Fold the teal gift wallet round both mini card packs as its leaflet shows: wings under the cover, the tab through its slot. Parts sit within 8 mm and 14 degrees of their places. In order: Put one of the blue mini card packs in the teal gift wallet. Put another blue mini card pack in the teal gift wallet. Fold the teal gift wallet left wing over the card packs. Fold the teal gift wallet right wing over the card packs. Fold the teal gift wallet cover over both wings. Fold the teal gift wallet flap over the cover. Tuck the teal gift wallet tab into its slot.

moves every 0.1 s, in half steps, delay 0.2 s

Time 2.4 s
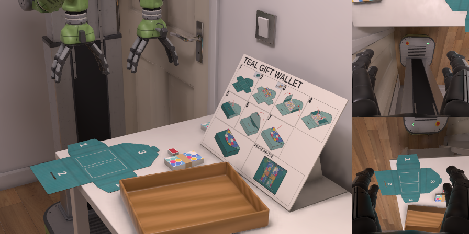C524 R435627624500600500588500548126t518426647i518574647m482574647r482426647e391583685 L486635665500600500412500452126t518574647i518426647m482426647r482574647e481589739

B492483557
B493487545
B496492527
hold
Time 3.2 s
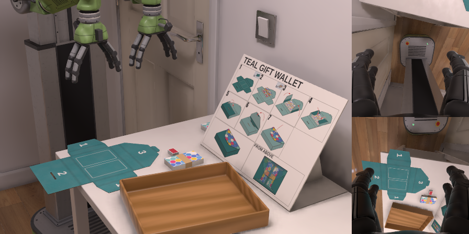C524 R444627626500600500577500564126t518426647i518574647m482574647r482426647e389583677 L485634676500600500423500436126t518574647i518426647m482426647r482574647e466589749

hold
hold
hold
hold
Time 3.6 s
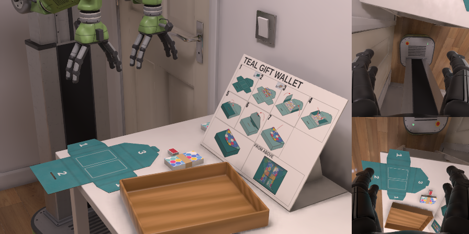C524 R444627626500600500577500564126t518426647i518574647m482574647r482426647e389583677 L485634676500600500423500436126t518574647i518426647m482426647r482574647e467589749

hold
R515500494500472500500t500505500i500495500m500495500r500505500e511504488 L511500495500472500500t500495500i500505500m500505500r500495500
R527502486500446500500e524504476 L521498488500444500500e501506489
R543502475500432500500 L534496480500430500500t500495500i500505500m500505500r500495500e505510467
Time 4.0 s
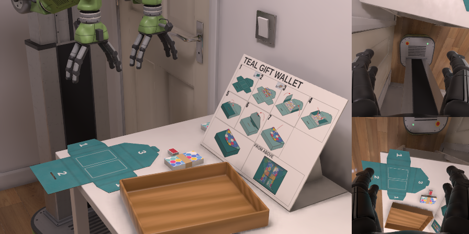C524 R444627626500600500576500565126t518426647i518574647m482574647r482426647e389583677 L486634676500600500424500435126t518574647i518426647m482426647r482574647e467589749

R551502469500430500500t500503500i500496500m500496500r500504500 L543496475500428500500t500497500i500504500m500504500r500496500
R555504467500430500500t500503500 L545498475500428500500t500497500
R558502469499432498500t500501500i500499500m500499500r500501500 L545496477500430500500t500498501i500505501m500505501r500495501
R558502469499432498500t500507502i500488503m500488503r500512503 L545496477500430500500t500488503i500520503m500520503r500480503
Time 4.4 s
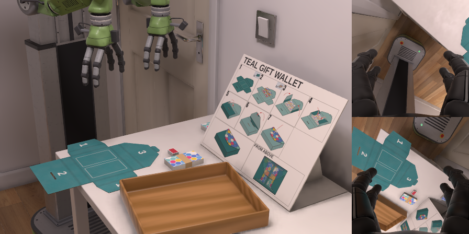C524 R453628621499600500537500593119t518432647i518567647m482567647r482433647e396583671 L493634672499600500464500407118t518567647i518433647m482433647r482567647e468591743

R556502469499432498500t500501500i500500499m500500499r500500499 L545496477499430498500t500499500i500502500m500502500r500498500
R554502472499432498500t500505501i500491501m500491501r500509501 L543496477499430498500t500491501i500513502m500513502r500487502e519500463
R554502472499432498500t500512501i500482501m500482501r500518501 L543496477500430500500t500505498i500490498m500490498r500510498e519496463
R556502469499430498500t500498499i500504499m500504499r500496499 L543496477500430500500i500492498m500492498r500508498e521494465
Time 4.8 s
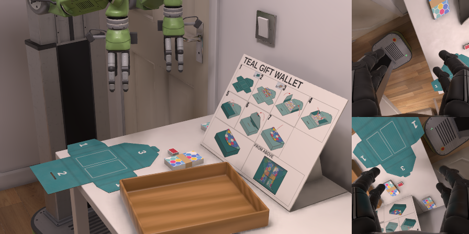C524 R465629614499600501489499599109t518437648i518561648m482561648r482439648e406580663 L503634667500600500514500401102t518561648i518443649m482443649r482557649e471593734

R556502469499430498500 L543498477499430498500e523500464
R556502469499432496500 L543496477499430498500t500503499e523498464
R556502469499432496500 L543496477499430498500e525496464
R556502469499432498500 L543494475499430498500
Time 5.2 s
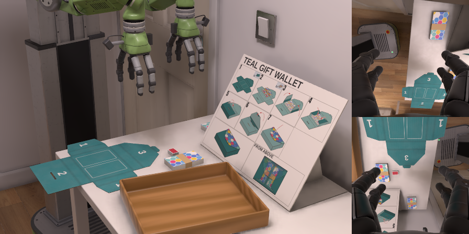C524 R477629608499600501443499582110t518436647i518562648m482562648r482438648e416576655 L512633662499600500560500420112t518565647i518436647m482436647r482564647e475592727

R556502469498430499500 L543496475499430498500
R556502469498430499500 L543496477500430500500
R556502469499432498500 L543496477500430500500
R555502467499432498500 L543496477499430498500
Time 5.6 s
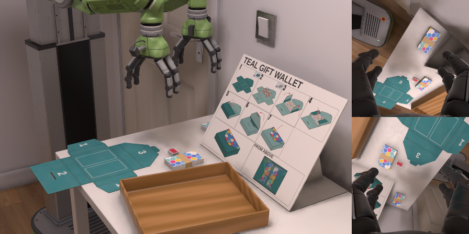C524 R489630601499600500411499545115t518434647i518565647m482565647r482435647e427572648 L521633656500600500591500459114t518566647i518435647m482435647r482565647e480592719

R556504469499432496500 L543496477499430498500
R554502470499432496500e550484465 L543496477500430500500e519500480
R552502470499432498500 L541494478500430500500
R543500475499430498500 L534494482500428500500
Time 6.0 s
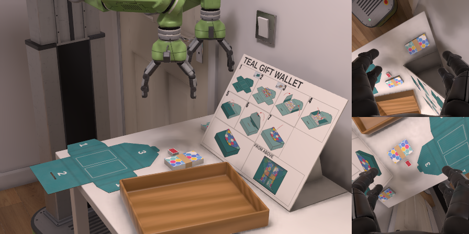C524 R501631594499600500400499498115t518434647i518565647m482565647r482435647e438566641 L531632651500600501600500509114t518566647i518435647m482435647r482565647e487593712

R532500482499436498500 L525496485499434498500
R516500491499458496500 L511498495499458498500
Re505528496
R495498504499498498500
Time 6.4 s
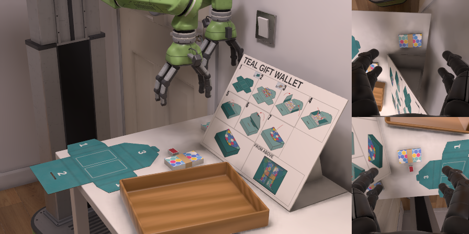C524 R510632589499600500412499453115t518434647i518565647m482565647r482435647e447561635 L538632647500600501584500554114t518566647i518435647m482435647r482565647e492592706

R495498504
hold
hold
hold
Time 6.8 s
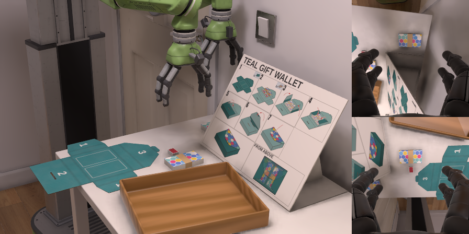C524 R509632590500600500413500450115t518434647i518565647m482565647r482435647e447562635 L537632648500600500583500556114t518566647i518435647m482435647r482565647e493592706

R498502501 L498502501
R498510501 L498510501e503518497
R497524503e503510497 L498524501e503534497
R497538503e502562499 L497540503e503546497
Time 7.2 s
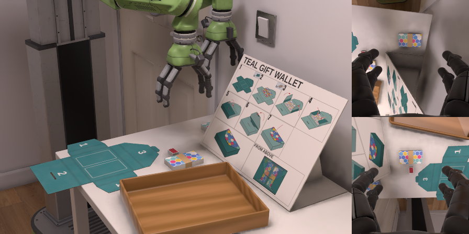C524 R510632589500600500413500450115t518434647i518565647m482565647r482435647e447562635 L538632648500600500583500556114t518566647i518435647m482435647r482565647e493592706

R499548502e502578499 L498550501e501550498
R497564503e501574498 L498560501500498500500e502556499
R498560501e503552497 L500558500e502556499
R496554501e501550498 L499554502e502552499
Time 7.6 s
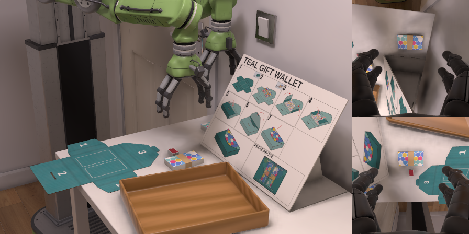C524 R510641589500600500413500451115t518434647i518565647m482565647r482435647e447572635 L537642648500600500583500556114t518566647i518435647m482435647r482565647e493601706

R496544501e501546498 L497546503e502548499
R497542503e501544498 L497542503e501546498
R497544503e503544497 L498542501e501546498
R498546501e503544497 L498544501e501544498
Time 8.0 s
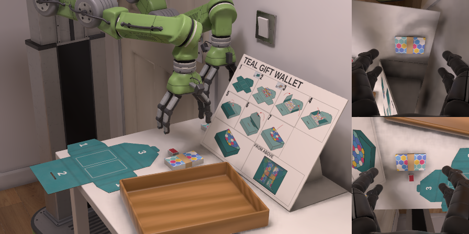C524 R510652589500600500413500451115t518434647i518565647m482565647r482435647e447583635 L538653648500600500583500556114t518566647i518435647m482435647r482565647e493612706

R498542501e503542497 L498544501e501544498
R498538501e501542498 L498540501e501542498
R497530503e502538499 L498530501e503538497
R497518503e501526498 L499518502e503526497
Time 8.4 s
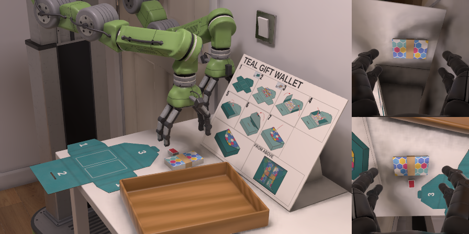C524 R510662589500600500413500451115t518434647i518565647m482565647r482435647e447592635 L538662648500600500583500556114t518566647i518435647m482435647r482565647e493621706

hold
R498500501
hold
hold
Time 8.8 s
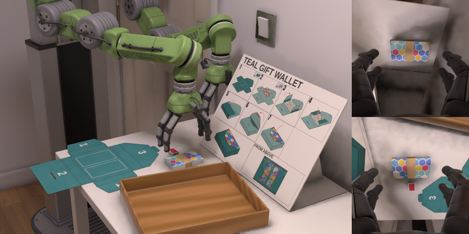C524 R510665589500600500413500451115t518434647i518565647m482565647r482435647e447598635 L538665648500600500583500556114t518566647i518435647m482435647r482565647e493627706

L498498501
R496508501t500501500 L496508501t500499500
R494528502 L494528500
R494546502 L494546500500502500500
R496556501 L496554499
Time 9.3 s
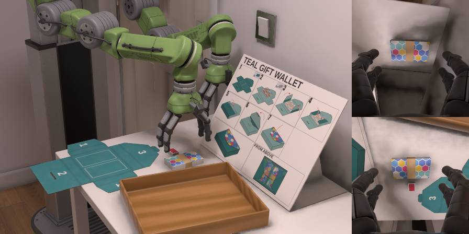C524 R510666589500600500413500451114t518435647i518565647m482565647r482435647e447598635 L538666648500600500583500556114t518565647i518435647m482435647r482565647e493627706

R498552501499502498500t500501500i500499500m500499500r500501500 L496550501498502499500t500499500i500502500m500502500r500498500
R497540503t500505501i500493501m500493501r500507501 L498540501t500495502i500508502m500508502r500492502
R497522503t500501500i500499500m500499500r500501500 L499524502t500499500i500501500m500501500r500499500
Rt500502501i500497501m500497501r500503501 Lt500495501i500507501m500507501r500493501
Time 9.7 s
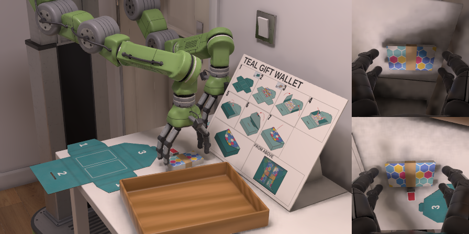C524 R509677589500600500413500451114t518435647i518565647m482565647r482435647e447602634 L537676647500600500583500555113t518565646i518435647m482435647r482565647e492631707

R498502501t500506501i500491501m500491501r500509501 Lt500501499i500498499m500498499r500501499
Rt500499500i500499500m500499500r500501500 Lt500499500i500503500m500503500r500497500
Rt500504501i500493501m500493501r500507501 Lt500502499i500497499m500497499r500503499
Rt500497499i500505499m500505499r500495499
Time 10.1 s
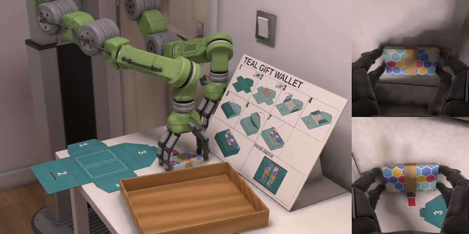C524 R509680589500600500413500451105t518439647i518560648m482560648r482440648e447603634 L537680647500600500583500555103t518560647i518441648m482441648r482559647e491632708

hold
R495496504 L497498503
Ri500503499r500497499
hold
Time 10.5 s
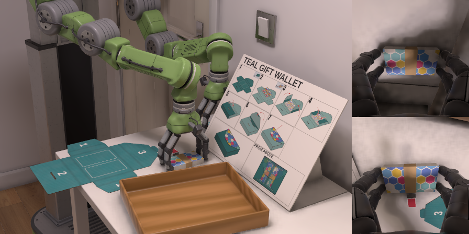C524 R509680589500600500413500451104t518439647i518559648m482559648r482441648e447603634 L537680647500600500583500555107t518562646i518439647m482439647r482561647e491632708

L498498501
hold
Rt500504500i500498500m500499500r500502500 Lt500496500i500502500m500502500r500498500
Rt500509500i500492500m500493500r500508500 Lt500490500i500508500m500508500r500492500
Rt500513500i500488500m500489500r500512500 Lt500487500i500512500m500512500r500488500
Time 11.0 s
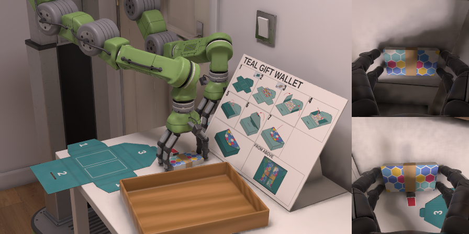C524 R509680589500600500413500451108t518438647i518562647m482562647r482438647e447604634 L537680648500600500583500555108t518562646i518438647m482438647r482562647e491632708

Rt500509500i500488500m500489500r500512500 Li500512500m500512500r500488500
Rt500499500i500498500m500499500r500501500 Lt500504500i500501500m500501500r500499500
Rt500501501i500491501m500493501r500507501 Lt500500501i500508501m500508501r500493501
Rt500506501i500484501m500486501r500514501 Lt500494501i500515501m500515501r500486501
Rt500510501i500482501m500482501r500518501 Lt500489501i500520501m500520501r500479501
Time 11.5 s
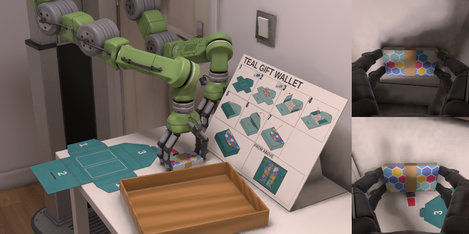C524 R509680589500600500413500451095t518445647i518556646m482556647r482445646e447604634 L537680648500600500583500555095t518555646i518444646m482445646r482555646e491632708

R498496501m500484501 L498496501
R498474501500504500500r500518501 L498476501500506500500m500517500
R495448504500508500500 L496454501500510500500i500517500
R473430514500512500500 L478436504500512500500
R443430527500512500500 L457432508500514500500
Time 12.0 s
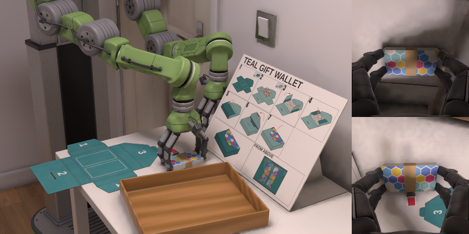C524 R509678589500600500412500452093t518445647i518554647m482554647r482445647e447603635 L537678648500600500584500554093t518556647i518447647m482447647r482556647e491632708

R415452539501512502500 L431448512500514500500
R401476545501512502500 L413470515502514499500
R393496548501512502500 L403488516502514499500
R396500544501512502500 L403496516501514502500
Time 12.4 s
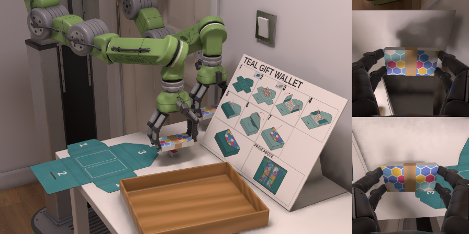C524 R500665594501600499409501460093t518445647i518554647m482554647r482445647e437606641 L529666649500600499589500546093t518556647i518447647m482447647r482556647e488629710

R414502539503512503500 L403500516501514502500
R437502528503512503500 L404502515501514502500
R463502517 L418502513501514502500
L441500511501514502500
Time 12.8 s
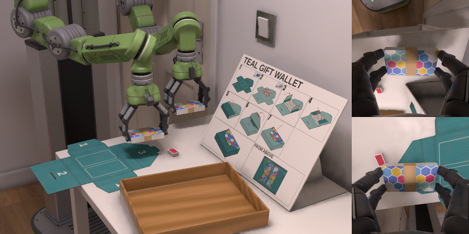C524 R479664602502600499405501468093t518445647i518554647m482554647r482445647e420612652 L510664652501600499593500537093t518556647i518447647m482447647r482556647e479630717

L466500506
L487500504501504502500
hold
R499498502 Le498460509
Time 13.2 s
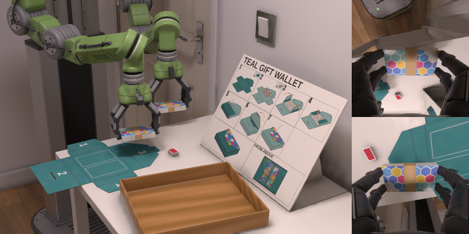C524 R475665604501600500404501471093t518445647i518554647m482554647r482445647e416613654 L497665654501600499596500529093t518556647i518447647m482447647r482556647e474630722

hold
hold
hold
B499494503
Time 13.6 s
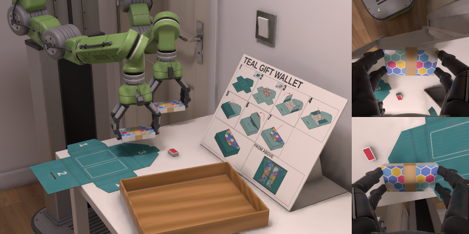C524 R475665604500600500404500470093t518445647i518554647m482554647r482445647e416613654 L497665654500600500596500528093t518556647i518447647m482447647r482556647e474630722

B499484509
B498471516
B497460522
L490498495501500498500 B496450527
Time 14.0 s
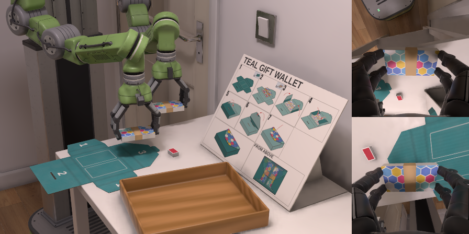C524 R474665604500600500405500469093t518445647i518554647m482554647r482445647e415613652 L495665653499600499595501530093t518556647i518447647m482447647r482556647e472630721

B496443531
L498498499 B496439534
B495438534
B495440533
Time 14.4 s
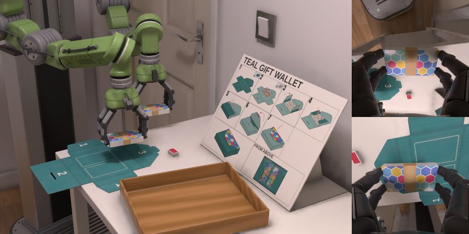C524 R465665595500600500408500461093t518445647i518554647m482554647r482445647e404613641 L482665646500600500593500537093t518556647i518447647m482447647r482556647e456630714

B496444530
B497452527
B497461522
B498473515
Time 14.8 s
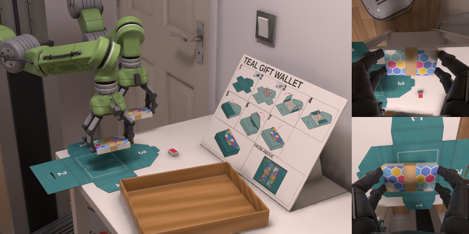C524 R457665585500600500412500453093t518445647i518554647m482554647r482445647e392613625 L469665638500600500589500546093t518556647i518447647m482447647r482556647e437630703

B499485508
hold
hold
hold
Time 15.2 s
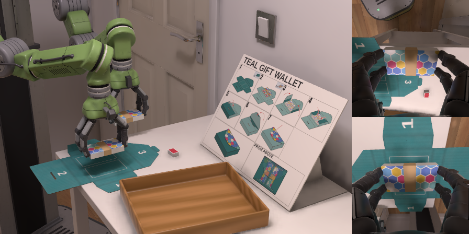C524 R454665581500600500414501450093t518445647i518554647m482554647r482445647e386613617 L464665634501600500587499549093t518556647i518447647m482447647r482556647e428630696

hold
hold
hold
hold
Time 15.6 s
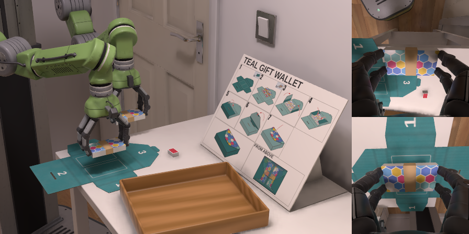C524 R455665582500600500414500450093t518445647i518554647m482554647r482445647e386613617 L465665635500600500587500549093t518556647i518447647m482447647r482556647e428630696

hold
hold
R499538504
R499572504
